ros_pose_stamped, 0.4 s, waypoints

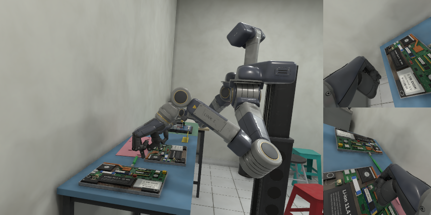R 456 -10 56, 1 18 -98, 71 69 13, 0, tips 21 44 80, 17 48 125, 6 43 74, -10 40 66, -22 38 59. L 433 426 153, 0 -1 -100, -98 -20 0, 0, tips 21 -44 80, 17 -48 124, 6 -43 74, -10 -41 66, -22 -39 60. Base. Camera 259 1136 404, 17 -98 -11, -98 -18 7
right_pose: {position: {x: 0.4561, y: -0.0096, z: 0.0560}, orientation: {x: -0.382, y: -0.920, z: -0.086, w: 0.030}}
right_gripper: {position: 0.0000}
right_thumb: {thumb_x: 0.0212, thumb_y: 0.0437, thumb_z: 0.0805}
right_index: {index_x: 0.0173, index_y: 0.0479, index_z: 0.1245}
right_middle: {middle_x: 0.0058, middle_y: 0.0434, middle_z: 0.0744}
right_ring: {ring_x: -0.0100, ring_y: 0.0402, ring_z: 0.0663}
right_little: {little_x: -0.0221, little_y: 0.0383, little_z: 0.0594}
left_pose: {position: {x: 0.4332, y: 0.4263, z: 0.1529}, orientation: {x: 0.773, y: -0.634, z: 0.002, w: 0.002}}
left_gripper: {position: 0.0000}
left_thumb: {thumb_x: 0.0207, thumb_y: -0.0438, thumb_z: 0.0803}
left_index: {index_x: 0.0172, index_y: -0.0476, index_z: 0.1245}
left_middle: {middle_x: 0.0057, middle_y: -0.0432, middle_z: 0.0741}
left_ring: {ring_x: -0.0099, ring_y: -0.0405, ring_z: 0.0662}
left_little: {little_x: -0.0224, little_y: -0.0390, little_z: 0.0601}
base: {forward: 0.0000, left: 0.0000, turn_left: 0.000}

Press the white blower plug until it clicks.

right_pose: {position: {x: 0.4550, y: -0.0096, z: 0.0352}, orientation: {x: -0.382, y: -0.919, z: -0.089, w: 0.031}}
right_thumb: {thumb_x: 0.0217, thumb_y: 0.0440, thumb_z: 0.0804}
right_index: {index_x: 0.0173, index_y: 0.0481, index_z: 0.1246}
right_middle: {middle_x: 0.0058, middle_y: 0.0434, middle_z: 0.0743}
right_ring: {ring_x: -0.0100, ring_y: 0.0406, ring_z: 0.0658}
right_little: {little_x: -0.0221, little_y: 0.0383, little_z: 0.0593}
left_pose: {position: {x: 0.4332, y: 0.4262, z: 0.1528}, orientation: {x: 0.773, y: -0.634, z: 0.002, w: 0.002}}
left_thumb: {thumb_x: 0.0212, thumb_y: -0.0445, thumb_z: 0.0805}
left_index: {index_x: 0.0172, index_y: -0.0474, index_z: 0.1238}
left_middle: {middle_x: 0.0057, middle_y: -0.0432, middle_z: 0.0740}
left_ring: {ring_x: -0.0100, ring_y: -0.0402, ring_z: 0.0664}
left_little: {little_x: -0.0224, little_y: -0.0389, little_z: 0.0604}
base: {forward: 0.0001, left: -0.0001, turn_left: 0.000}
